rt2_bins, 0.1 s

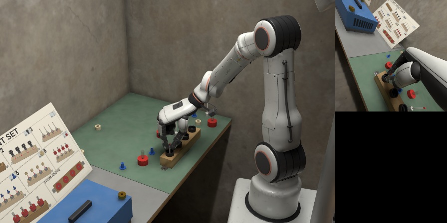R 456 -221 84, 11 3 -99, 93 35 11, 0, tips 21 53 176, 23 76 179, 9 63 90, -14 60 80, -31 59 72. Base. Camera 115 1012 959, 24 -84 -49, -96 -27 -1

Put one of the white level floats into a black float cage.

0 128 128 128 128 128 128 255 128 127 129 127 129 129 128 128 128 128 128 128 128 128 128 128 128 128
